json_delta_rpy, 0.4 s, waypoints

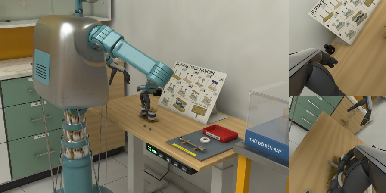R 341 -168 94, 0 -1 -100, 34 94 -1, 19, tips 17 23 106, 17 71 107, 6 44 74. L 417 199 143, 0 0 -100, -93 36 0, 96, tips 15 12 123, 21 -106 124, 4 -106 125. Base. Camera -779 -1623 749, 58 76 -31, 79 -61 0

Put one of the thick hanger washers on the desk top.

{"right": {"position": {"x": 78.0, "y": 103.7, "z": 1.3}, "rotation": {"roll": 0.3, "pitch": 0.0, "yaw": 5.1}, "thumb": {"thumb_x": -0.1, "thumb_y": -0.6, "thumb_z": 0.1}, "index": {"index_x": 0.1, "index_y": -0.4, "index_z": -0.1}, "middle": {"middle_x": 0.2, "middle_y": 0.1, "middle_z": -0.5}}, "left": {"position": {"x": 0.1, "y": 0.1, "z": -0.2}}, "base": {"forward": -0.1, "left": 0.0, "turn_left": 0.0}}
